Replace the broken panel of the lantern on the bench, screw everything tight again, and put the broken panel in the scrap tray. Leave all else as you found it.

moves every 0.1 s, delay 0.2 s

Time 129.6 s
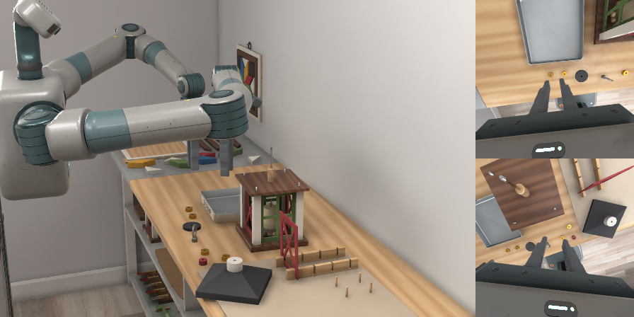C519 R499666739500600500480500402041e492603654 L467688803500600500522500403026e412597863

R550465528500500499500 L516473485500521500500
R550475528 L517475484501521500500
R547487526 L519478482501521500500
R537499520 L521482481500521500500
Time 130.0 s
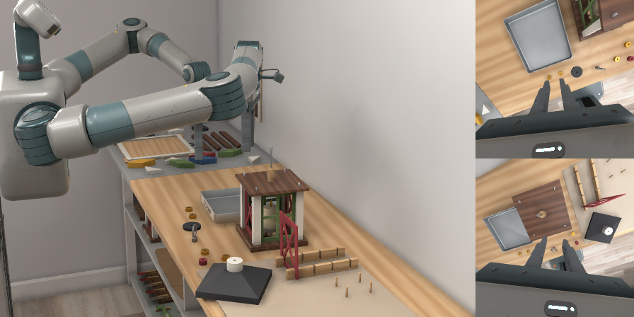C519 R513655747499600500480500402041e491598668 L472680799500600500501500400026e416593858

R524507512 L522487480500520500500
R512510505 L519494482500517500500
R505508501 L513501486500514499500
R501505499 L507505491500509499500
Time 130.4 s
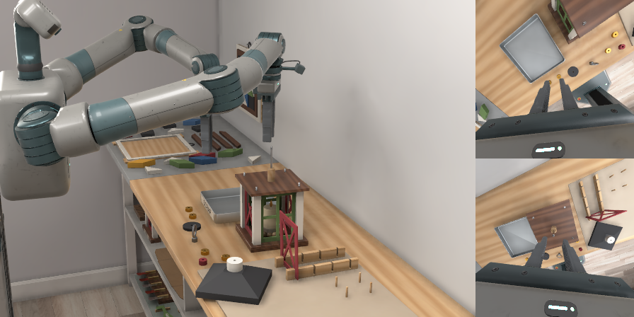C519 R525654754499600500480500402041e490599677 L479674793499600500477500403026e423591853

R499502499
hold
hold
hold
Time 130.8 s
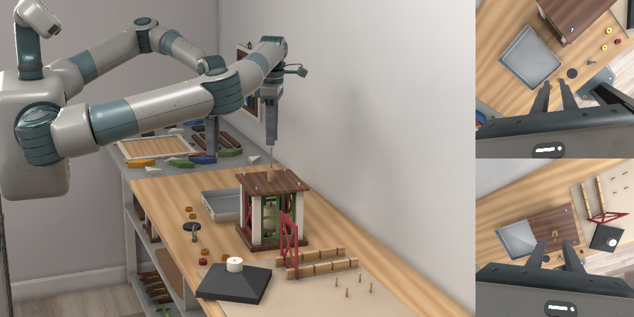C519 R526656755500600500480500402041e490600677 L482676790500600500467500406026e425593851

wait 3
R499499498
hold
hold
R499510498
R499521498
R499537498
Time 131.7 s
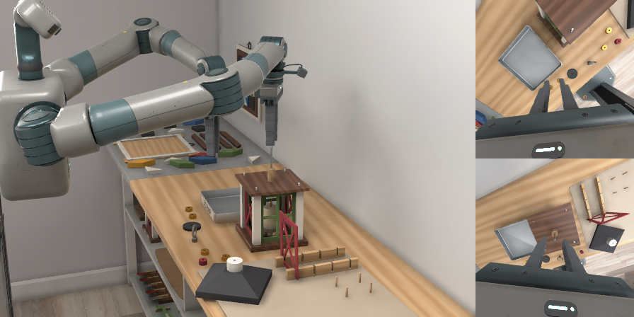C519 R526656754500600500480500402041e490600677 L482676790500600500467500406026e425593851

R499545498
R499551498
R499549498
R499540499500500500500
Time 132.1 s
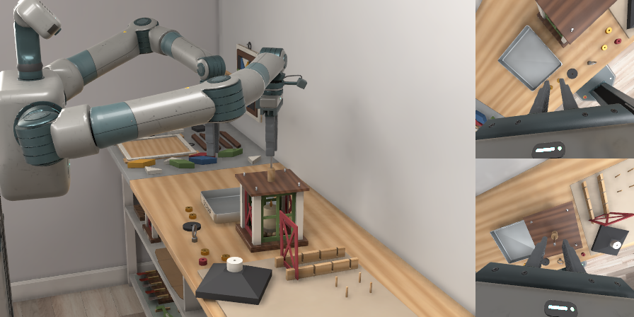C519 R526670754500600500480500402041e492608676 L482676790500600500467500406026e425593851

R499529499
R499516499
R499508499
R499502499
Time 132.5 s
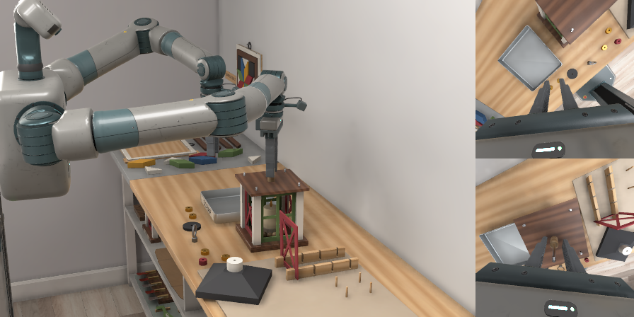C519 R526681754500600500480500402041e493614675 L482676790500600500467500406026e425593851

hold
R499499499500500500460
hold
hold
hold
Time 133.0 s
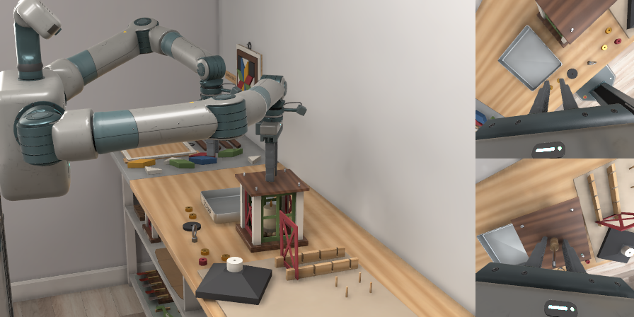C519 R526683754500600500480500402041e493615675 L482676790500600500467500406026e425593851

hold
hold
hold
hold
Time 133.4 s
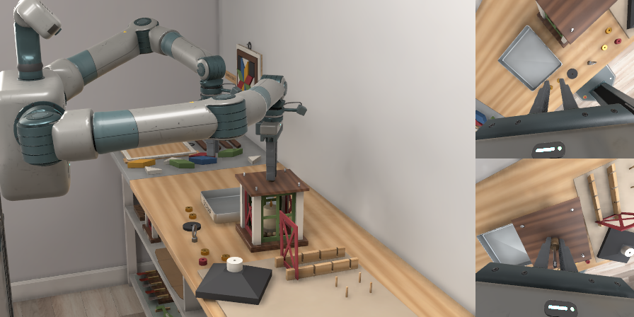C519 R526683754500600500480500402020e493615675 L482676790500600500467500406026e425593851

hold
R499488499
R499478498
R499469492
R498467483
R498469465
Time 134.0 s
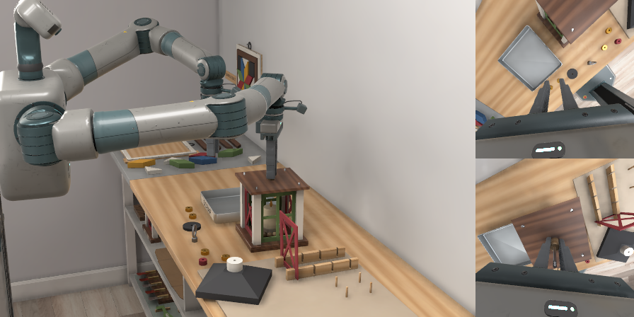C519 R526679754500600500480500402020e492612675 L482676790500600500467500406026e425593851

R499472450
R499478438e501488444 L500499498
R499481433e498490439
R498483431e496493440
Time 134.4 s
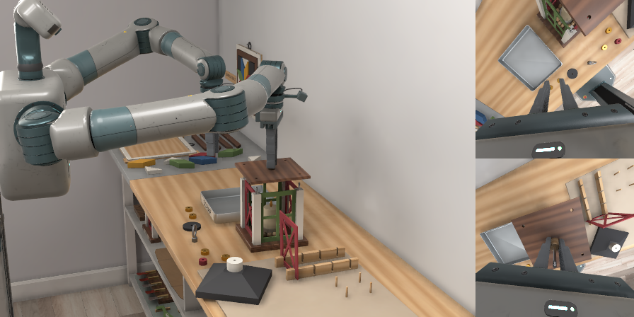C519 R526670743501600500480500402020e493607661 L482676791500600500467500406026e425593851

R498484431e493495440
R498485431e490496441
R498486431 L499499499500501500500e503499497
R498488430 L501499496500503500500e505499495
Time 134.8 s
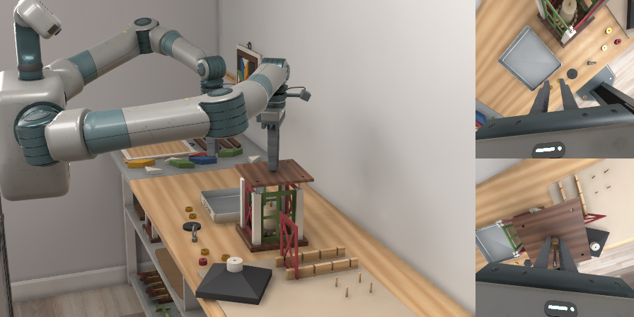C519 R526664717501600500480500402020e491604639 L482676790500600500467500406026e425592851

R498488430 L504498492500505500500
R498489431 L507499488500507500500
R498490431 L509499485500510500500
R498491431 L511499483500512500500
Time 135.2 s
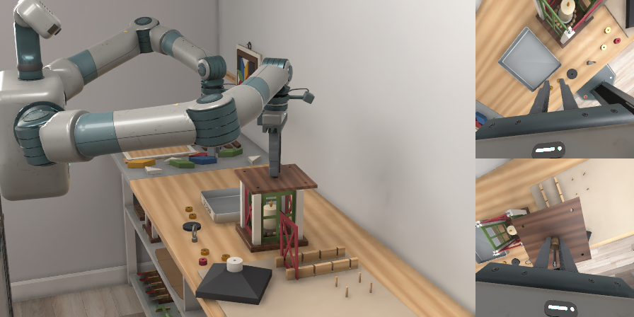C519 R525660697500600500480500402020e485604619 L483676789500600500464500407026e426592850

R499492431 L512499480500513500500
R498493431 L513499479500514500500
R498495431e473505457 L514499477500515500500
R498499431e472506459 L515500478500516500500
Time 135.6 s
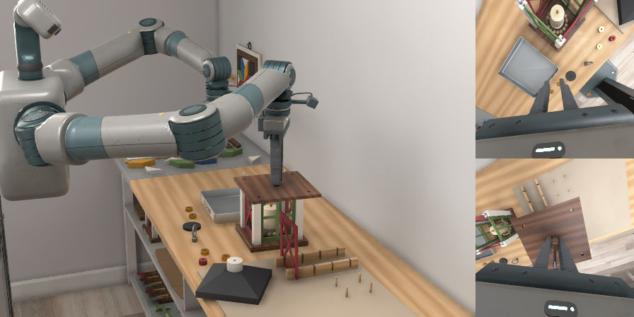C519 R525658674500600500480500402020e476606602 L487676783500600500452500412026e432593844

R498502431e471508461 L515500478500516499500
R498508432e471509464 L515500478500515499500
R498514434 L514500477500515499500
R498524439 L514500478500515500500
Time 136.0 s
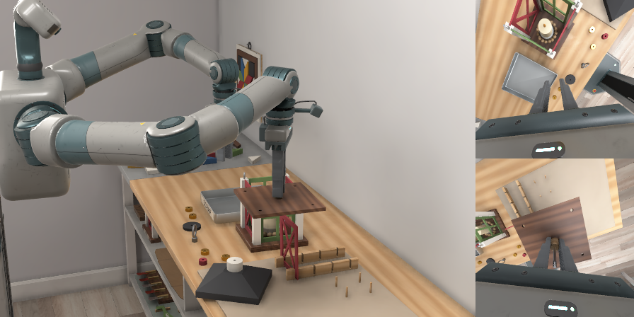C519 R525658650500600500480500402020e466608588 L493676775499600500436500423026e438594838

R498533443 L514500478500516500500e517504477
R498544452 L515500478500516500500e517504476
R498551460 L515501478500516499500e516504476
R498558470 L515502478499515499500
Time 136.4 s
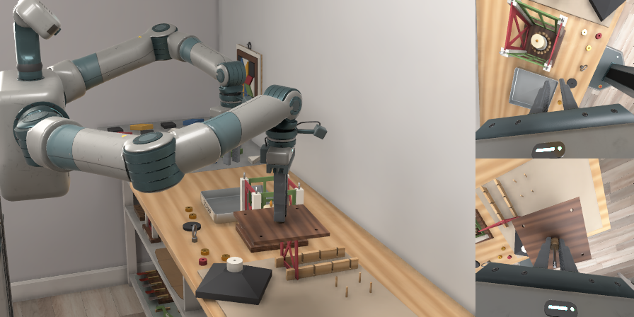C519 R525667630500600500480500402020e457614578 L498676767499600500424500435026e444595830

R498562477 L514502478499515499500
R498565485 L514502479500515500500
R498566489 L514502479500515500500
R498566493 L513504480500515500500
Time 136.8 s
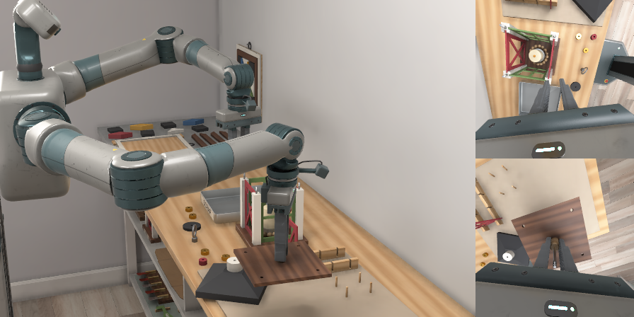C519 R525687619500600500480500402020e452621574 L503677760500600500413500450026e448597823

R498564496e505517504 L512505481500514499500
R498556499 L509506485500512499500
R498546500 L507505488500509499500
R498532500 L504505492500507500500
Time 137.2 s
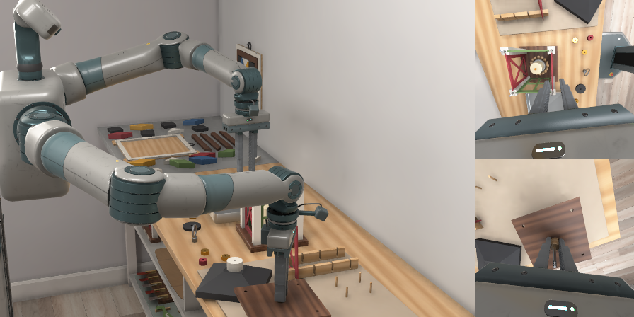C519 R525710617500600500480500402020e453627574 L508678753499600500406500466026e452600816

R498523500 L502505495500505500500
R499513501 L501505498
R499508501 L500504500
R499503501 Le501499497
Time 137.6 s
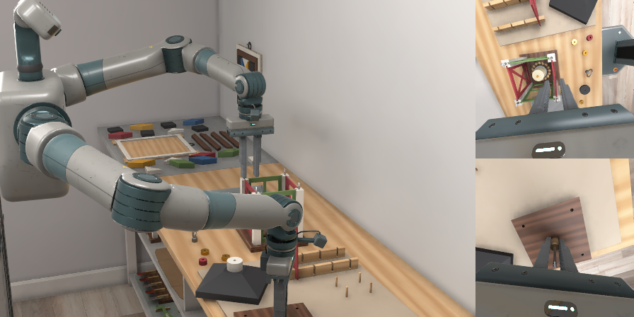C519 R525722616500600500480500402020e454630575 L510681750499600501404500473026e454602813

hold
hold
hold
hold
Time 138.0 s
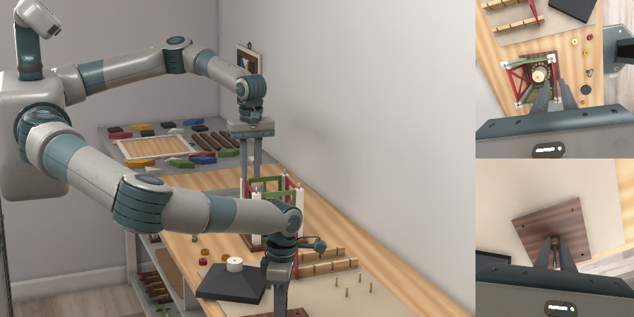C519 R525724616500600500480500402020e454630576 L510681750500600501403500474026e454601813

hold
hold
R499498502
R499497503 L498499502
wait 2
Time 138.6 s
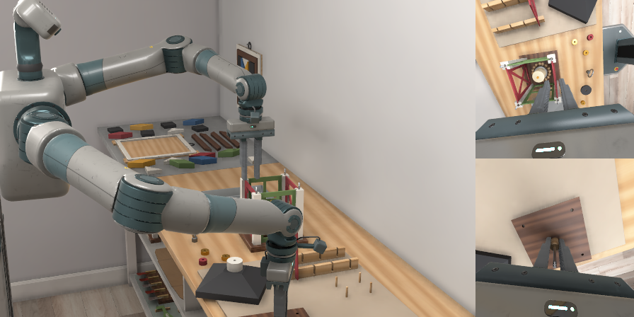C519 R525724617500600500480500402020e454630576 L510682750500600501404500474026e454601813

hold
hold
L498507501
R498499500 L498515501499501499500
L498523501
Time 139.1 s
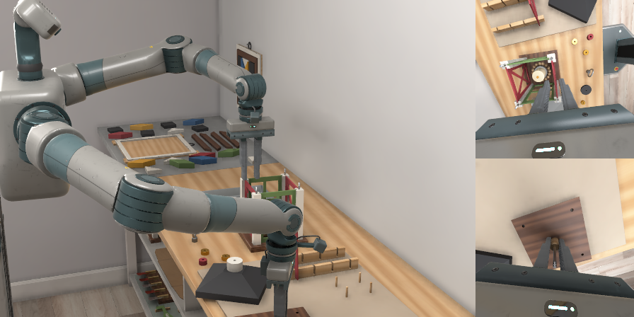C519 R525724617500600500480500402020e454630576 L510682750500600501404500474026e454601813

R499500501500500500519 L498524502
R499499501 L498521501
L498515501
L499509500
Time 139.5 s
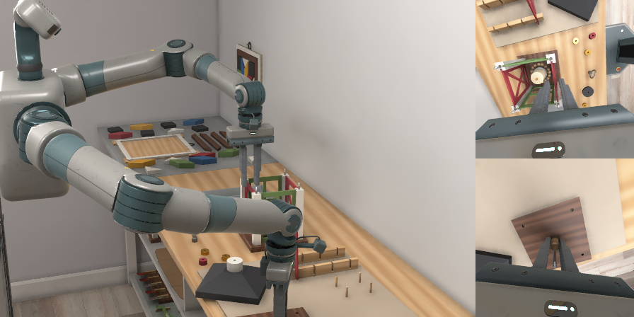C519 R525724617500600500480500402039e454630576 L510689750500600500403500475026e455606814

hold
L498502500
hold
L498499501500500500474
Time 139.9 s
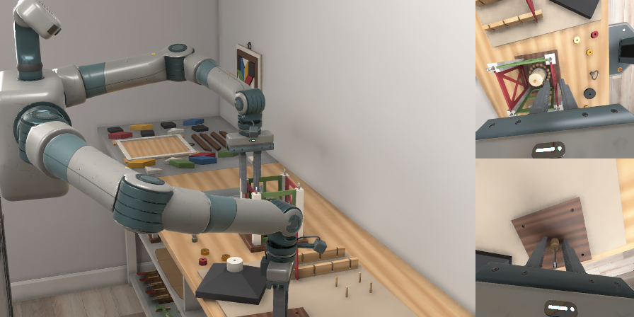C519 R525724617500600500480500402039e454630576 L510692750500600500403500475026e455608814

L499499501
hold
hold
hold
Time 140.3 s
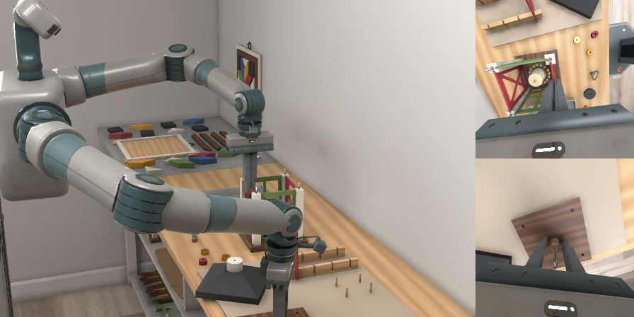C519 R525724617500600500480500402039e454630576 L510692750500600500403500475002e455608814

hold
R499489501 L498488501
R499479501 L498476501
R499466501 L498461501e497479498
R498457500 L498454501e496475497
